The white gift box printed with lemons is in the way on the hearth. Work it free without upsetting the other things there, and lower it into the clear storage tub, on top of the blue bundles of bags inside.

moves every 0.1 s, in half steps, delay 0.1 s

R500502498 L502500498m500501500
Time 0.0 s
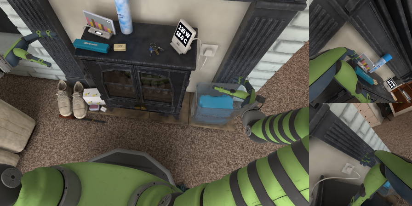C563 R573656351444529578582529549118t515472641i523610644m506610644e573548260 L402625369599514508508506400118t515527641i523390644m506390644e352542285

R502490500 L498502504498500504500t500496502i500505500m500505500
R500472498 L494504504494500510500
R502448496 L490506508488502518500i500505500m500505500
R502430494 L488508512480502524500t500494501i500505500m500505500
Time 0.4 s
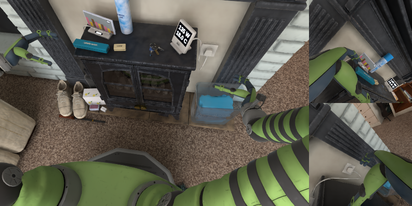C563 R574654352444529578582529549118t515472641i523610644m506610644e572547259 L402625371598517508508504400114t515524642i523394644m506394644e352542285

R502418494 L486512514473502529500t500496501i500501500m500501500
R502410496 L484514516469502531500t500490503i500506501m500503500
R502408498 L482514516467502535500t500499500i500502500
R502412500 L478518518465500537500t500494501i500506500m500503500
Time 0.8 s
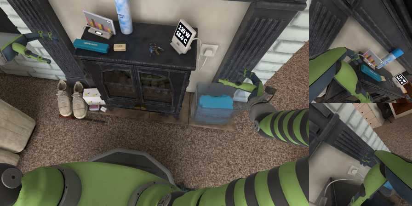C563 R574641352444529578583529549118t515472641i523610644m506610644e566540250 L399628373595532503506491401103t515516644i523399644m506398644e355539281

R502422500 L478520518465498539500t500488502i499509500m500505500
R502434498 L476526515467496539500t500501500i500501500m500501500
R502454498 L476532515469494541500t500506498i500496500m500499500
R502474498 L476538515471492541500
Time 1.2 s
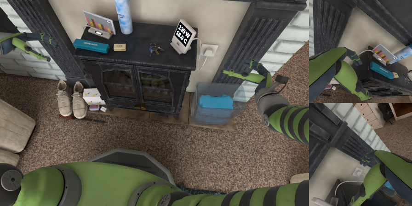C563 R573628352444529578582529549118t515472641i523610644m506610644e557534238 L395633375585553494511472405097t515514645i523403644m506401644e358537278

R502490498 L476544519475490543500
L474554521479488546500
L476566523487486548500t500501499
L476580523493486548500t500501499
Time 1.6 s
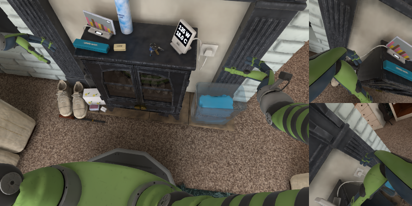C563 R573626352444529578582529549118t515472641i523610644m506610644e556533237 L390642379570571491525464410103t515518643i523400644m506399644e360537281

L478594520503486548500
L482608516509486548500
L484624508513486548500
L484634500515486548500
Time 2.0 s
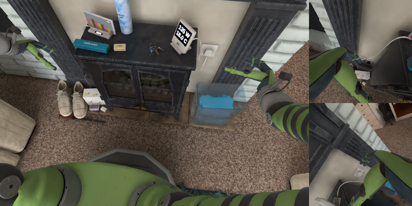C563 R573626352444529578582529549118t515472641i523610644m506610644e556533237 L386657382553585497538473412104t515518643i523400644m506399644e363538286

L486642494517488546500
L488646492519488546500
L490650494523490544500
L496650498525492543500
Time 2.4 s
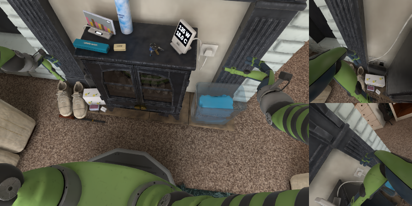C563 R573626352444529578582529549118t515472641i523610644m506610644e556533237 L382679383531595508548492413104t515518643i523400644m506399644e367543299

L504650504529498537500
L512650512533504531500
L518648516538512521500
L520644522540518513500
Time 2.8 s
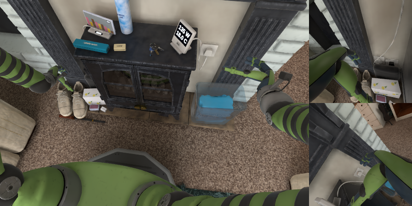C563 R573626352444529578582529549118t515472641i523610644m506610644e556533237 L381703385512597523548515414104t515518643i523400644m506399644e372559321

L520636522540526505500
L516628522538532499500
L512618520534538495500
L506610520532540493500
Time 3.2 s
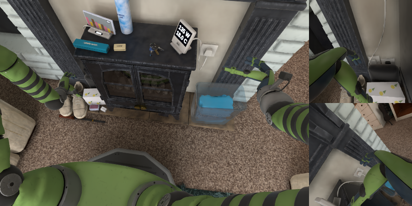C563 R573626352444529578582529549118t515472641i523610644m506610644e556533237 L384723390513590541535534413104t515518643i523400644m506399644e371586338

L502600518528542491500
L498594516526542491500
L498584516522542490500
L496576514518538490500
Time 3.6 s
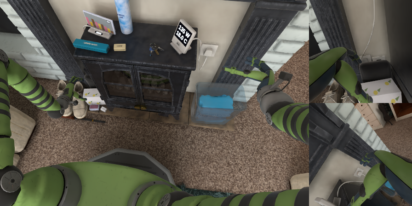C563 R573626352444529578582529549118t515472641i523610644m506610644e556533237 L386741394530581550515547413104t515518643i523400644m506399644e363615343

L496564514514534492500
L496552512510528492500
L498536508506520494500
L498520504
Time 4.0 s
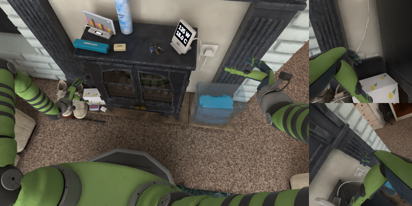C563 R573626352444529578582529549118t515472641i523610644m506610644e556533237 L386749396541577549504552415104t515518643i523400644m506399644e360625342

hold
hold
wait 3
R502502496
R504502494
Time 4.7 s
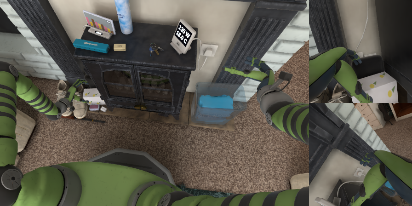C563 R573626352444529578582529549118t515472641i523610644m506610644e556533237 L386750396543576548502553415104t515518643i523400644m506399644e360629342

hold
hold
hold
L502502500
R502502498 L504512506
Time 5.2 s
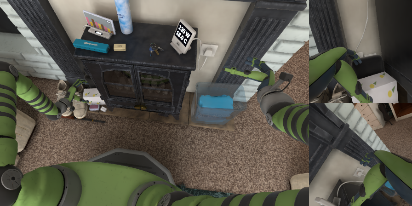C563 R574626351444529578582529549118t515472641i523610644m506610644e556533237 L386750396543576548502553415104t515518643i523400644m506399644e360629342

L508526514
L510540520
L511550524502500502500
L513560524
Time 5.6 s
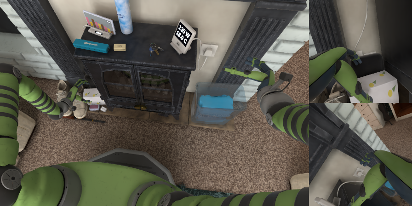C563 R574626351444529578582529549118t515472641i523610644m506610644e556533237 L387755399543576548502553415104t515518643i523400644m506399644e361632342

L515566524e530580499
L518568518
L518566512
L518560506
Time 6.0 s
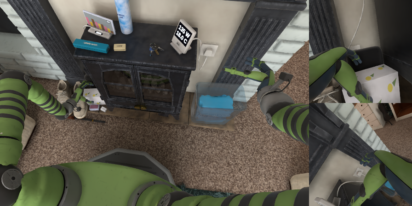C563 R574626351444529578582529549118t515472641i523610644m506610644e556533237 L390766403543576549501553415104t515518643i523400644m506399644e365645341

L516554502
L514546500
L510538498
L506524498
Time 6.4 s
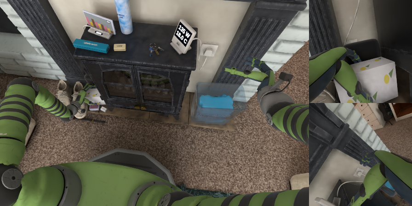C563 R574626351444529578582529549118t515472641i523610644m506610644e556533237 L392774403543576549501553415104t515518643i523400644m506399644e367653340

L504514498
hold
Lt500498500i500502500m500503500
Lt500496502i500504500m500505500
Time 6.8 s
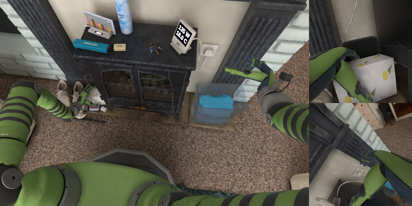C563 R574626351444529578582529549118t515472641i523610644m506610644e556533237 L392776403543576549501553416104t515518643i523400644m506399644e367655339

Lm500505500
Li500504500m500505500
Li500499500m500505500
Lt500494498m500505500
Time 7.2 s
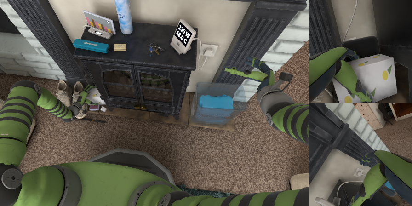C563 R574626351444529578582529549118t515472641i523610644m506610644e556533237 L392776403543576549501553416095t515515645i523403644m506406644e367655339

Lm500505500
Lm500505500
Lt500500499m500505500
Lm500505500
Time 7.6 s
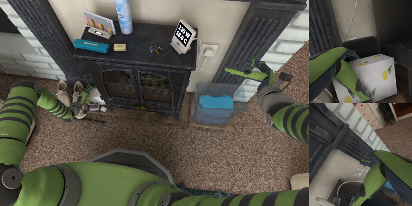C563 R574626351444529578582529549118t515472641i523610644m506610644e556533237 L392776403543576549501553416091t515512646i523402644m506412644e367655339

Lt500496499m500499500
Lt500497502i500502500m500501500
Lt500492504i500506500m500504499
Lt500488504i500510500m500507499
Lt500488503m500507499
Lt500489502i500508500m500507499
Lt500489502m500507499
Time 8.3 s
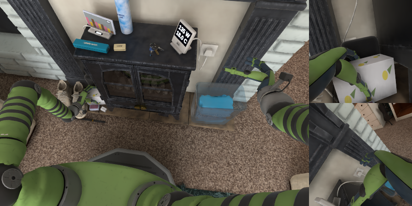C563 R574626351444529578582529549118t515472641i523610644m506610644e556533237 L392776403543576549502553415083t515508645i523406643m506414644e367655339

hold
L500498500
L500488498500500500500
L500476498
L500458498498500500500
L498444498
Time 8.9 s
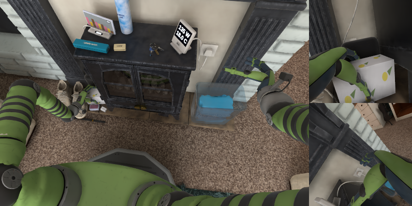C563 R574626351444529578582529549118t515472641i523610644m506610644e556533237 L392774403543576549502553415081t515507645i523408643m506414644e367654340

L498426496
L496412496498500500500
L496394494
L494382490
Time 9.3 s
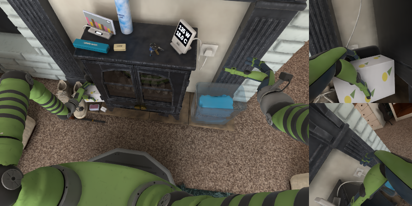C563 R574626351444529578582529549118t515472641i523610644m506610644e556533237 L392763403542577548502552415081t515507645i523408643m506414644e365643342

L491376472e490384506
L487382450e486392498
L480406418e480414492
L476434391
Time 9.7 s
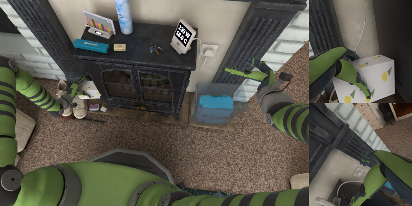C563 R574626351444529578582529549118t515472641i523610644m506610644e556533237 L390744398542577548502552414081t515507645i523408643m506414644e363623343

L473460371
L473478363
L471488363
L475492369
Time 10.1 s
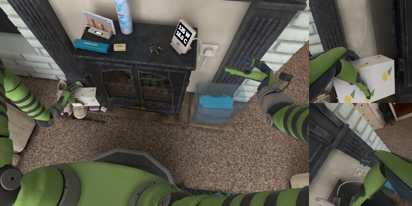C563 R574626351444529578582529549118t515472641i523610644m506610644e557533237 L385737376542577548502552415081t515507645i523408643m506414644e355616340

L476496381e470526485
L478496394
L482496412
L486496428
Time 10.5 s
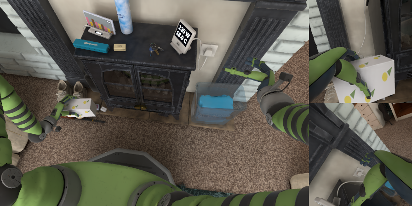C563 R574626351444529578582529549118t515472641i523610644m506610644e556533237 L382736360542577548502552415081t515507645i523408643m506414644e351618337

L491498452
hold
L498500488
hold
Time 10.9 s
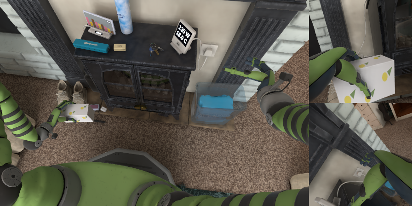C563 R574626351444529578582529549118t515472641i523610644m506610644e556533237 L380736353542577548502552414081t515507645i523408643m506414644e347620336

hold
hold
L520496496500502500500
L542492495
L572488492500504500500t500491502i499505501
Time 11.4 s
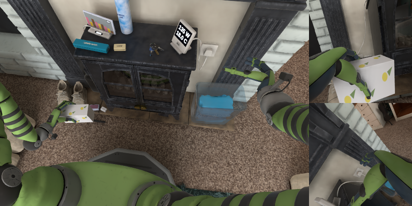C563 R574626351444529578582529549118t515472641i523610644m506610644e556533237 L380736352543577547502552414081t515507645i523408643m506414644e347620336

L592486488
L614482484500504500500e555506529
L630476481500506498500e567506533
L638474479500506498500
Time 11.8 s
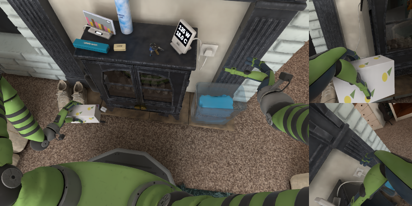C563 R574626351444529578582529549118t515472641i523610644m506610644e556533237 L393734351543577547500552414081t515507645i523408644m506414644e352621338

L642470479500508498500
L644470479
L645468477500508500500
L643468477500508500500
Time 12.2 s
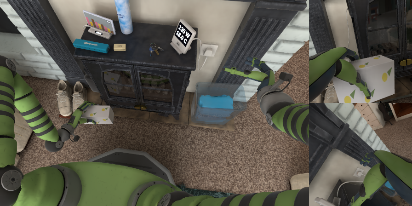C563 R574626351444529578582529549118t515472641i523610644m506610644e556533237 L415729348546577545498551414081t515507645i523408644m506414644e363622343

L643466477e587502526
L643464477498506498500e592500522
L643464477498506498500e590502520
L643462477500506498500e590500518
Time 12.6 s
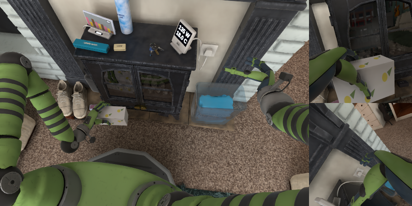C563 R574626351444529578582529549118t515472641i523610644m506610644e556533237 L440723344547577543495551414081t515507645i523408644m506414644e380624348

L643462477500508498500
L643460477
L642460479500506500500
L642458479500506500500
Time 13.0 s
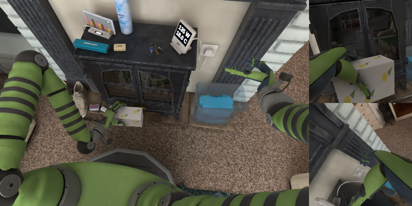C563 R574626351444529578582529549118t515472641i523610644m506610644e556533237 L460718340549577541492551414081t515507645i523408644m506414644e391624349

L642458481500506500500
L640456479500506498500
L640456481500506498500
L640456481500506498500
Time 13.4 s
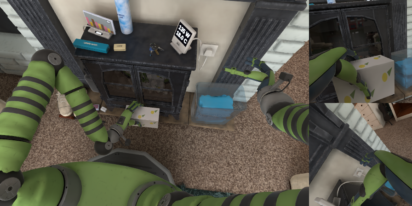C563 R574626351444529578582529549118t515472641i523610644m506610644e556533237 L482712337550577539490550414081t515507645i523408644m506414644e406623349

L642456483e578490488
L642454483500506498500
L640454485
L640454487500506498500
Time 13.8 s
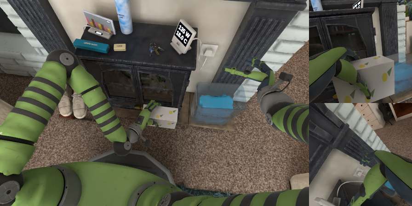C563 R574626351444529578582529549118t515472641i523610644m506610644e556533237 L508704334552577538488550415081t515507645i523408644m506414644e424620346

L640454489500506500500e570488477
L636454491t501492502i499505500m501507499
L630454491500506498500
L616460492
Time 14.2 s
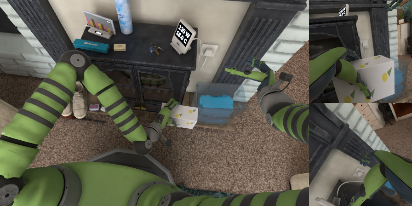C563 R574626351444529578582529549118t515472641i523610644m506610644e556533237 L529697333553577536485550415081t515507645i523408644m506414644e436618342

L600466494498504498500
L578474496
L558480497500502500500
L534488497
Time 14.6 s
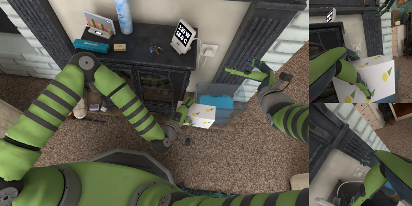C563 R574626351444529578582529549118t515472641i523610644m506610644e556533237 L545691332554577535484550415081t515508645i523408644m506414644e444616338

L518494498
L506498498
hold
hold
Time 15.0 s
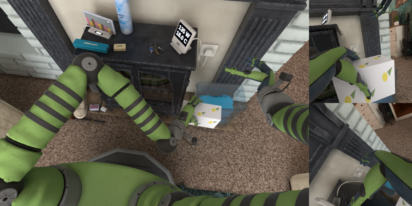C563 R574626351444529578582529549118t515472641i523610644m506610644e556533237 L548690332554577535484550415081t515508645i523408644m506414644e445615337

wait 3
L500502498
hold
hold
L512500510e488512508
L525500525e492514506
L541498545498500500500e498510502
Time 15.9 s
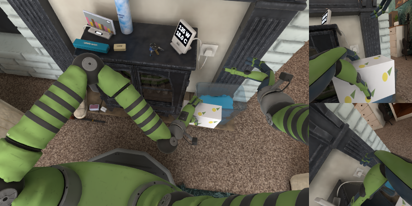C563 R574626351444529578582529549118t515472641i523610644m506610644e556533237 L549690332554577535483550415081t515508645i523408644m506414644e445616337

L553498559e502510500
L566498573
L576498584498500500500
L582500590
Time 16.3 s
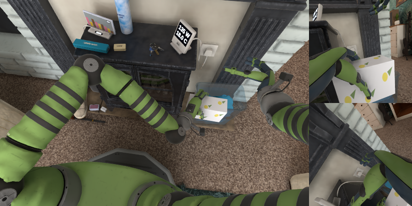C563 R574626351444529578582529549118t515472641i523610644m506610644e556533237 L558690342554577534484549414081t515508645i523408644m506414644e446617337

L584502592
L584506594e538532479
L584510594e543542475
L582518592e549556469
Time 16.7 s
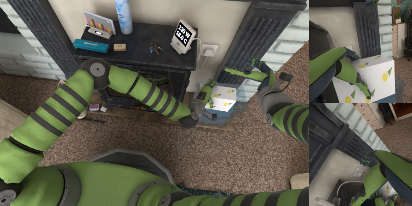C563 R574626351444529578582529549118t515472641i523610644m506610644e556533237 L571691356554578533483548414081t515508645i523408644m506414644e451618334

L580530590
L572552580
L561572565
L539592543
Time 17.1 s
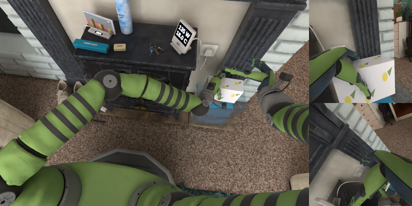C563 R574626351444529578582529549118t515472641i523610644m506610644e556533237 L584696370554578533483548414081t516508645i523408644m506414644e460626328

L520602522
L506602506t499492502m500506499
L500594498
L498582498500498500500
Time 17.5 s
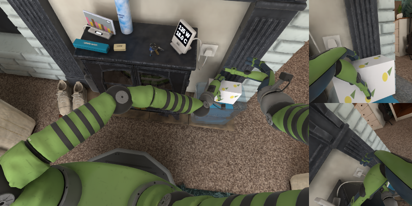C563 R574626351444529578582529549118t515472641i523610644m506610644e556533237 L588713374554577533483548414081t515508645i523408644m506414644e467641319

L498568498
L498552496
L498538496
L496524498
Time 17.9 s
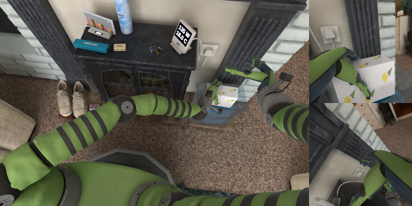C563 R574626351444529578582529549118t515472641i523610644m506610644e556533237 L588722374554578533484548414081t514508645i523408644m506414644e469647316

hold
hold
L498502496
hold
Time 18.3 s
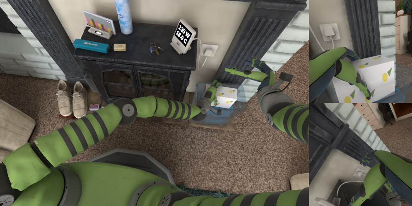C563 R574626351444529578582529549118t515472641i523610644m506610644e556533237 L588724374554578533484548414081t514508645i523408644m506414644e470649314

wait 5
Lt501492502i499504501
L498502498
L498504498
L496508496
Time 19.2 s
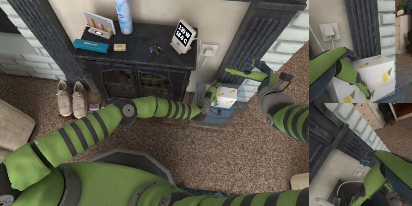C563 R574626351444529578582529549118t515472641i523610644m506610644e556533237 L588724374554578533484548414081t515508645i522408645m506414644e470650314

L496508496
L496508498
L498510498
L498498498
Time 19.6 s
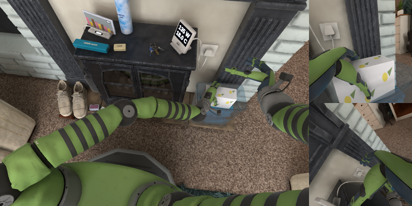C563 R574626351444529578582529549118t515472641i523610644m506610644e556533237 L588725374554577534484548414081t515508645i522408645m506414644e470650313

hold
hold
R500500498
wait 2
L498500498t500495501i500503500m500504499
Lt500499500i500501500m500501500
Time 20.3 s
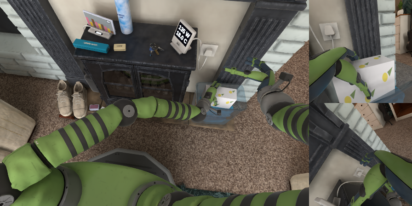C563 R574626352444529578582529549118t515472641i523610644m506610644e556533237 L588725374554578533484548414082t515508644i522408645m506414644e470650313

Lt500501502i500499500m500499500
Lt500498501i500498500m500498500
Lt500502500i500498500m500498500
Lt500501499i500497500m500497500
Lt500509498i500493500m500491500
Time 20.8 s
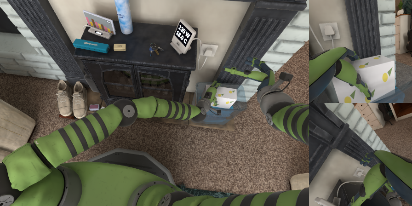C563 R574626351444529578582529549118t515472641i523610644m506610644e556533237 L588725374554578533484548414086t515510645i522405645m506411644e470650313

Lt500510498i500492500m500488500
Lt500510498i500495499
Lt500505499i500500499
hold
